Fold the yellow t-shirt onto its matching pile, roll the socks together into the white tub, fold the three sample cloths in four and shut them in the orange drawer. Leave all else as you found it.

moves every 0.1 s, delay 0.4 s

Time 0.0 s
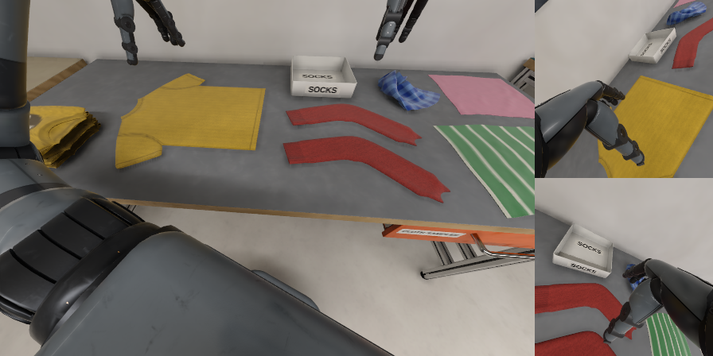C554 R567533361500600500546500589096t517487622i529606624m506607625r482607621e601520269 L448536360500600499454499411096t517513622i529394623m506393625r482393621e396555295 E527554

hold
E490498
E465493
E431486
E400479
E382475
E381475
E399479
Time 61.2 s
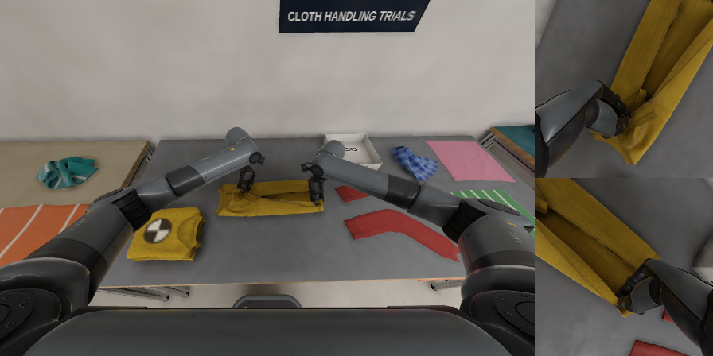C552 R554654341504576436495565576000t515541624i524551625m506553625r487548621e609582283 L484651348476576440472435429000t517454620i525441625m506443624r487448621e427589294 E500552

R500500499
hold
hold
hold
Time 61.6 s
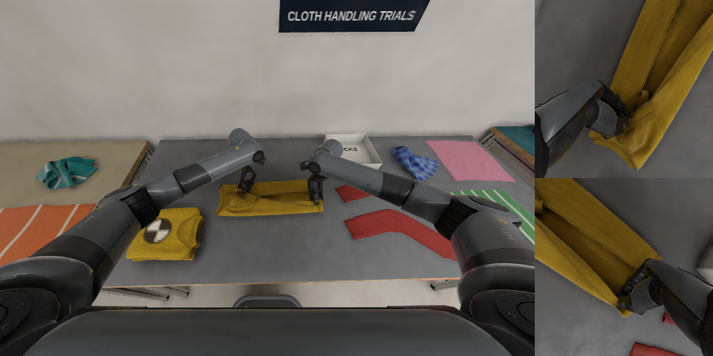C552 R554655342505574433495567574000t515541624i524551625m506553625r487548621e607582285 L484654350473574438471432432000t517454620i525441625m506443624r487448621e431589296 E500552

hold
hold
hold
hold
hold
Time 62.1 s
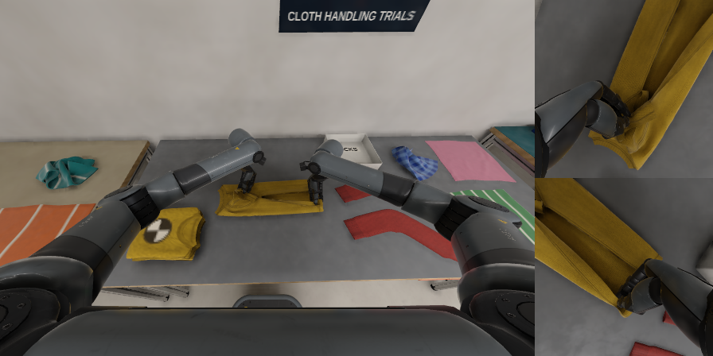C552 R554656342505575434495567574000t515541624i524551625m506553625r487548621e607583285 L484654350473574438471433432000t517454620i525441625m506443624r487448621e431589296 E500552

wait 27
R500501500499500500500 L499501498
R500501500498500500500 L499503497499501501500
R500502499497500500500 L499504496498501501500
R500502499497500500500 L499504495497500501500t504475486
R500502499497500500500 L498504495
R500501499498500500500 L499504496498500500500
R500500500499500500500 L499502497
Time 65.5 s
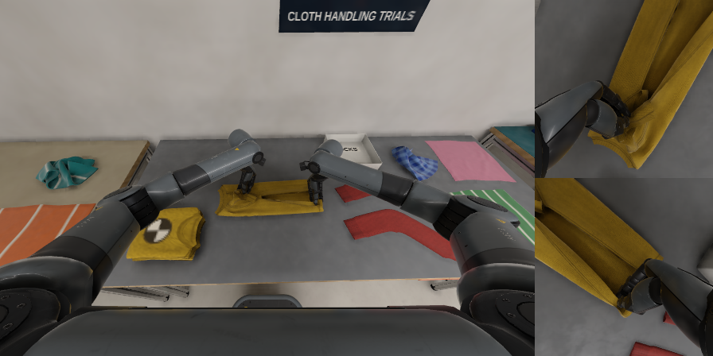C552 R554656342504574432495568573000t515541624i524551625m506553625r487548621e607583285 L483655349473573438471432432000t517454620i525441625m506443625r487448621e431589296 E500552

R500500500
hold
hold
hold
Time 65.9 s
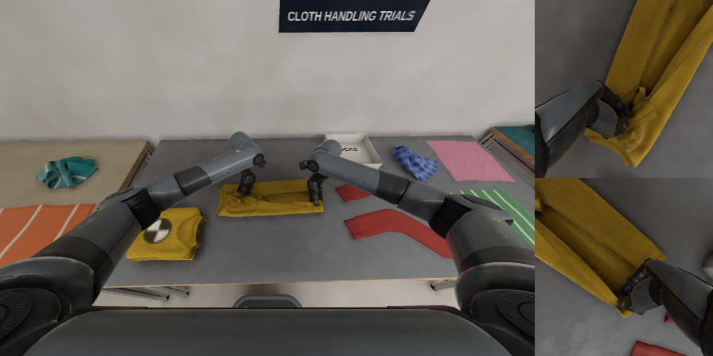C552 R554657341504571429495571571000t515541624i524551625m506553625r487548621e606583286 L483656347472571435472430435000t517454620i525441625m506443625r487448621e431590295 E500552

Rt506534482i498479490m500490494r500502500 Lt504478488i498520491m500509495r500499500
Rt504515493i500496498m500502498r499511501 Lt501495497i499507496m500499498r499491501
R500499501t502488500i501515500m500512500r498520501 L500500501t500518503i501491500m500487500r498483500
Rt501477501i502521501m500516500r498522500 Lt499527504i501484500m500483500r498480500
Rt502474500i502520499m500516500r499514499 L500499501t499530504i502483501m500484501r499486499
R500499501t500485500i501513499m500512500r499509499 Lt499515501i501491500m500492500r499492499
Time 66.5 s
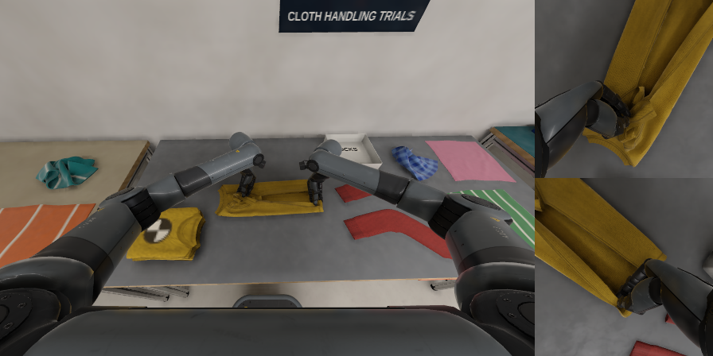C552 R554657341504571429495571570000t515541624i524552625m506553625r487549621e605583286 L483657347472571435472429435000t517454620i525441625m506443624r487447621e431590295 E500552

Rt500496499i500505499 L501499501500500501500m500498500
R500499501 L501499501t500499500r500499500
R500499502t500501500 L501499502
R500499503 L501499502
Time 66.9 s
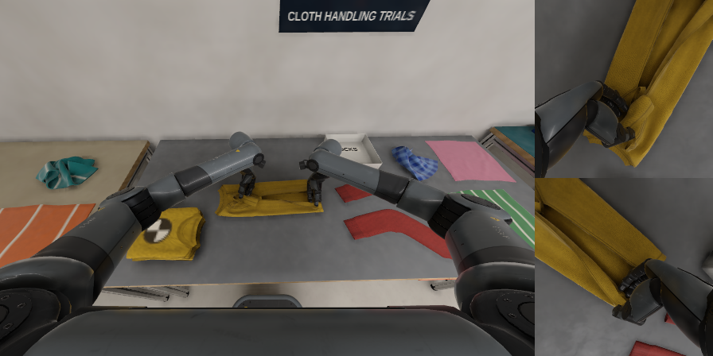C552 R554656342504571429495571570036t517520624i526572625m506571624r485571621e605583286 L483656347472571435472429435039t517481624i526425625m506425625r485427621e431590295 E500552

R499498504 L501498504
R499497505 L501497505
R499497507 L502497506
R500497508 L503497507
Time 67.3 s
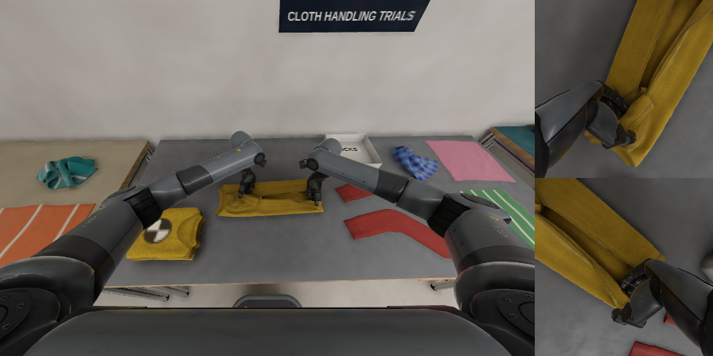C552 R554656342504571429495571570041t517518623i526575625m506575624r485575621e605583287 L483656348471570435472429435040t517482624i526425625m506425624r485425621e432589296 E500552

R499496509 L503495508
R499494510501500500500 L503493509501500499500
R499491510502500500500 L503491510502500499500
R499488511502500500500 L504489511503500499500
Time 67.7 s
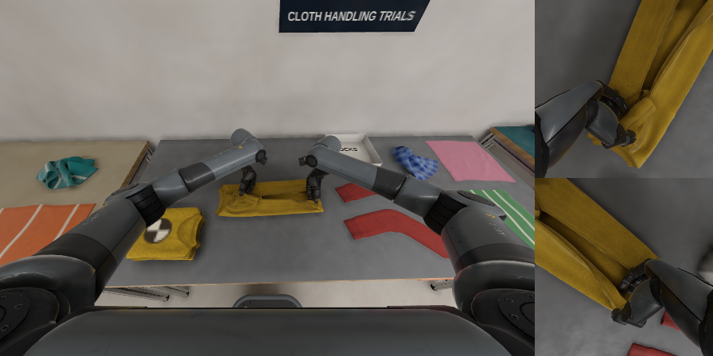C552 R554655345504571429495571570040t517519623i526575625m506575624r485575621e604583288 L484655350471570435472429435040t517481624i526425625m506425624r485425621e434589297 E500552

R499486512503500500500 L505486513503500499500
R499485513503500500500 L504485513503500499500
R500491508502500500500 L502490508
hold
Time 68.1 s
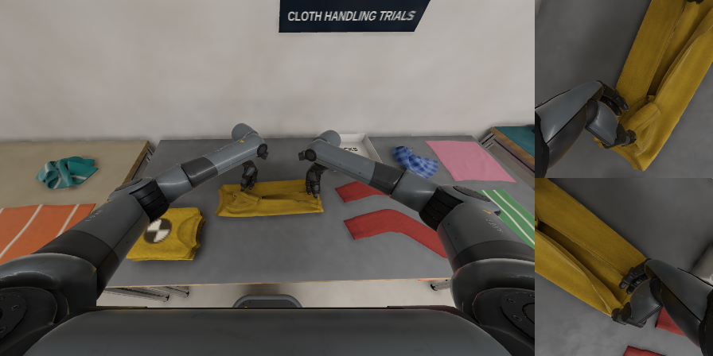C552 R553652349504572430495570572040t517519623i526575625m506575624r485575621e602582290 L485652355472572436472430434040t517481624i526425625m506425624r485425621e436587299 E500552

L500500500
R499499500
hold
hold
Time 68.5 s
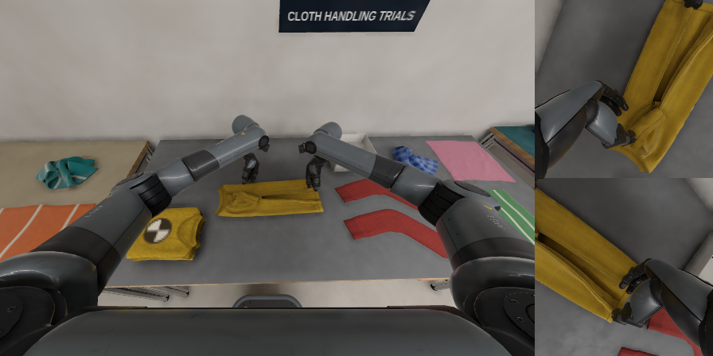C552 R553647354504574433495567574040t517519623i526575625m506575624r485575621e601580292 L486647359473574439471433432040t517481624i526425625m506425624r485425621e438584301 E500552

Ri500499500 Lt500498500
R495498500502497500500t500501500r500497500 L497498497502503499500r500503500
R490495500503494501500t500510499i500495500m500497500 L494495493504506498500t501491498i500505499m500502499
R486493500504492501500t500502500i500498500m500498500r500499500 L491493491505508497500t500498500i500502500m500502500r500502500
R484492501505491500500t500506499i500496499m500498499r500499500 L490492490505508497500t500495499i500502500r500501500
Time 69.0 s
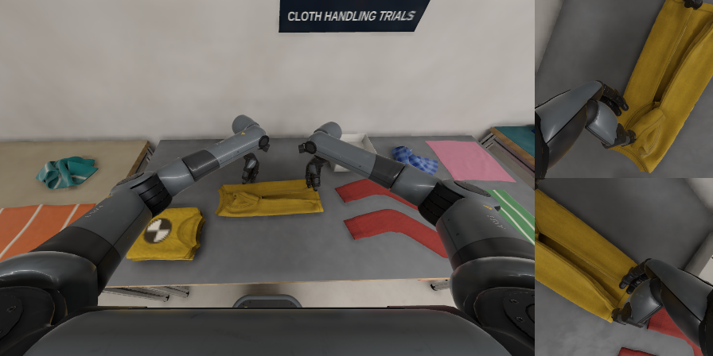C552 R553647354504574433495567574040t517519623i526575625m506575624r485575621e601580292 L486647359473574439471433432040t517481624i526425625m506425624r485425621e438584301 E500552

R483492501505490501500t501515497i499490498m500494499 L490492489505509497500t501487497i500506499m500503499e475498491
R482492501505490501500t500501500i500499500m500499500 L490492489505510497500t500501500i500501500m500500501
R481492501506489501500t500494501i500503501m500500501 L489492488505510497500t500506501m500501500
R479492501506488502500 L488492487505511496500t499509502i500498501
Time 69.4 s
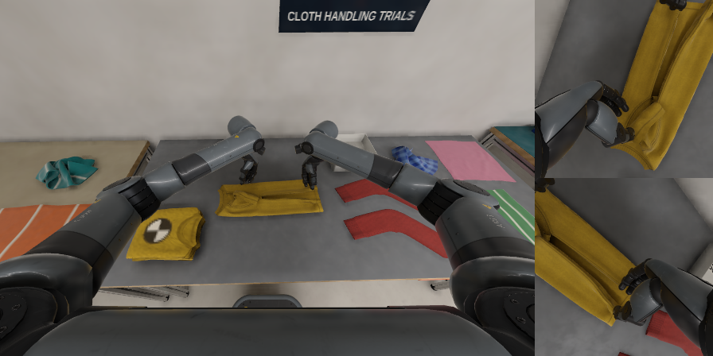C552 R548645354510577437488563576033t517524623i526572625m506573624r485573621e601579293 L484645357470579446463438431033t517476623i526427624m506426624r485428621e432585299 E500552

R478491501506487503500 L488491488505511495500m500501500
R476491501506487503500 L488490488505511495500
R475491502506487503500 L488491488505511495500
R474491501506486503500 L489491488504512495500
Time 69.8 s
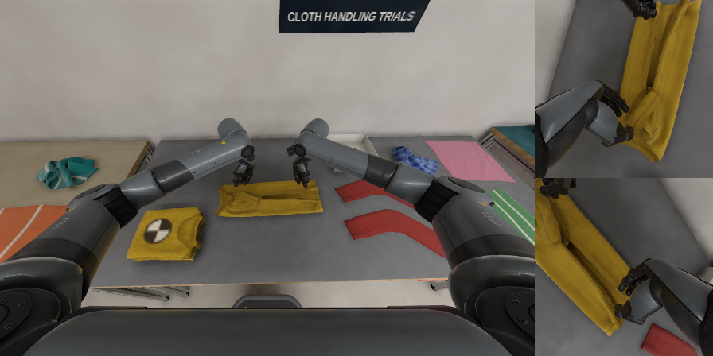C552 R541642355518582446474557578029t517525623i526570625m506571624r485572621e599579294 L479642352467584457450446433031t517476623i526429624m506428624r485428621e421585294 E500552

R474491501506485504500e494496506 L489492488504512494500
R473491502506485504500 L489492488504511494500
R472492502505485505500 L490493489504511494500
R471492502505485505500 L491493490504511494500
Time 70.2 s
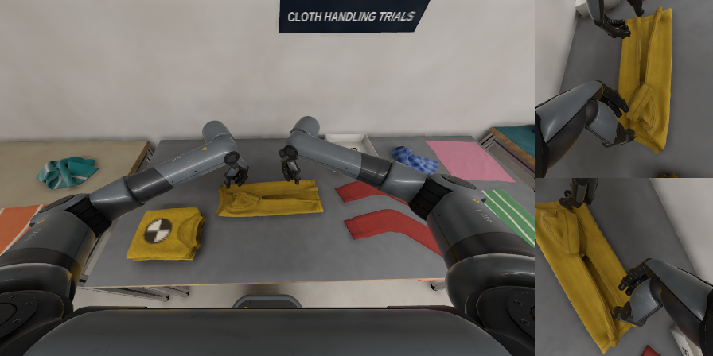C552 R531638356524588458457548576033t517522623i526571625m506572625r485572621e596579296 L474638347467590470435456439033t517478624i526429625m506428625r485428621e410584287 E500552

R471492502505485505500 L491493491503511494500
R470493502505485506500 L492493491503511494500
R469493502505485506500 L493494491503510494500
R470493502504486506500 L493495492502509494500
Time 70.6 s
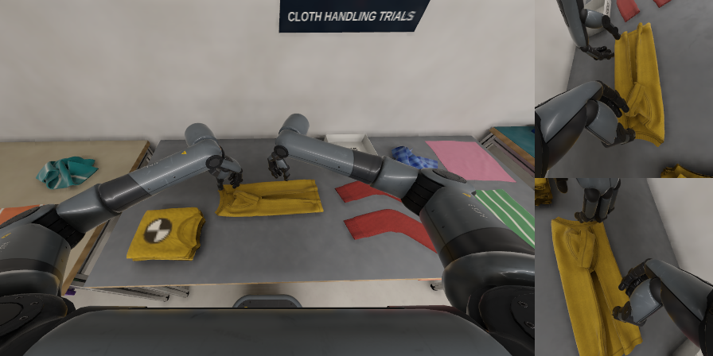C552 R519635357526592471437539567033t517522623i526571625m506572625r485572621e593578298 L470635343472594482421466449033t517478624i526429625m506428625r485428621e401583279 E500552

R470494502503486506500 L494495492502509494500
R469494502503485507500 L494495493502509495500
R469494502503485507500 L494495493501509495500
R470495502503486506500 L494495494501509495500
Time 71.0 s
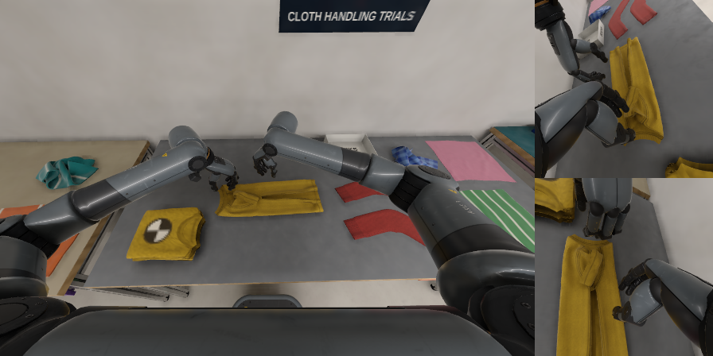C552 R505632359524596484421529554033t517522623i526571625m506572625r485572621e587578301 L467632339478597491411476460033t517478624i526429625m506428625r485428621e395580272 E500552

R471495502503487506500 L495496494501508495500
R471495503502487506500 L495496495501507495500
R472496502501487506500 L496497495500507495500
R472496502501488506500 L497497496500506496500
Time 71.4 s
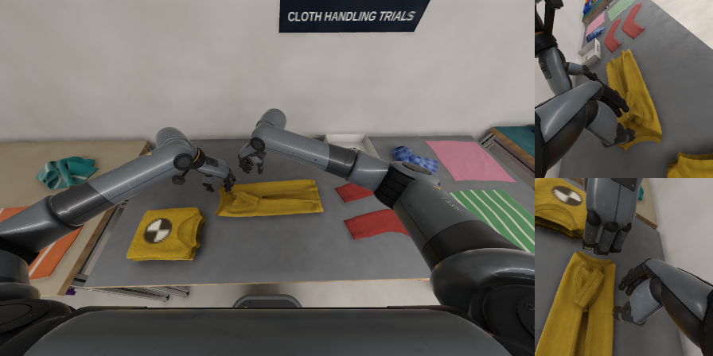C552 R492629360517598493408519535033t517522623i526571625m506572625r485572621e580578303 L464630336486599496405485472033t517478624i526429625m506428625r485428621e391578267 E500552

R474496502501489505500 L497498497500506496500
R476497502501490505500 L498498497500505496500
R477497502501490505500 L498498497500505497500
R479498502500491504500 L498498498500504497500
